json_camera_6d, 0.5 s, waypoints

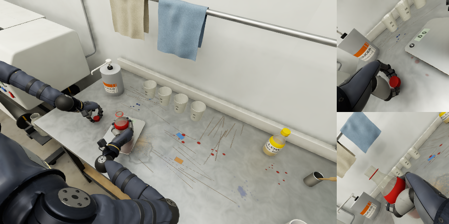R -226 41 858, -34 -68 65, 94 -24 24, 26, tips 15 18 122, 21 64 123, 4 54 124, -12 59 120, -27 73 108. L -402 34 990, -4 68 73, -53 61 -59, 27, tips 15 -25 124, 24 -68 126, 6 -67 125, -10 -43 56, -22 -42 51. Camera 781, 4 -68 -73
{"right": {"position": [-0.226, 0.041, 0.858], "rotation": [0.005, -0.695, -0.719, 0.941, -0.240, 0.239], "gripper": 0.026, "thumb": [0.015, 0.018, 0.122], "index": [0.021, 0.064, 0.123], "middle": [0.004, 0.054, 0.124], "ring": [-0.012, 0.059, 0.120], "little": [-0.027, 0.073, 0.108]}, "left": {"position": [-0.402, 0.034, 0.990], "rotation": [0.845, 0.415, -0.337, -0.533, 0.605, -0.591], "gripper": 0.027, "thumb": [0.015, -0.025, 0.124], "index": [0.024, -0.068, 0.126], "middle": [0.006, -0.067, 0.125], "ring": [-0.010, -0.043, 0.056], "little": [-0.022, -0.042, 0.051]}}

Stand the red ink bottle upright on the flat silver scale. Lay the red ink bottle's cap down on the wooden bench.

{"right": {"position": [-0.244, 0.040, 0.878], "rotation": [0.002, -0.697, -0.717, 0.932, -0.259, 0.254], "gripper": 0.011, "thumb": [0.018, 0.059, 0.109], "index": [0.021, 0.049, 0.120], "middle": [0.005, 0.047, 0.121], "ring": [-0.012, 0.055, 0.119], "little": [-0.027, 0.071, 0.108]}, "left": {"position": [-0.401, 0.024, 0.979], "rotation": [0.845, 0.416, -0.336, -0.533, 0.604, -0.593], "gripper": 0.061, "thumb": [0.015, -0.005, 0.124], "index": [0.024, -0.092, 0.124], "middle": [0.006, -0.087, 0.125], "ring": [-0.010, -0.042, 0.059], "little": [-0.022, -0.041, 0.054]}}
